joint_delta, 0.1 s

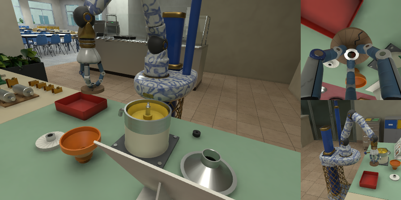R joints 13 17 -8 118 4 44 -114, 427 -133 170, 1 0 -100, 0 100 0, 23, tips 0 -18 146, 17 11 146, -17 9 145. Torso joints 555. Base. Camera 893 372 400, -82 -39 -42, -45 89 4

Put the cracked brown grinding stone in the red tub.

R563539490484506475423485t500521489i475482482m524487485 B500500500
